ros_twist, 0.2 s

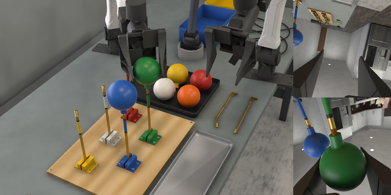R 537 42 253, 86 51 1, -51 86 0, 75. L 501 231 266, 91 -13 -40, 14 99 -1, 75. Camera 1339 393 842, -73 -32 -60, -37 93 -4

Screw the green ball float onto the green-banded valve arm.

right_twist: {linear: {x: -0.020, y: 0.003, z: 0.000}, angular: {x: 0.02, y: -0.01, z: 0.09}}
right_gripper: {position: 0.075}
left_twist: {linear: {x: 0.000, y: 0.000, z: 0.000}, angular: {x: 0.00, y: 0.00, z: 0.00}}
left_gripper: {position: 0.075}
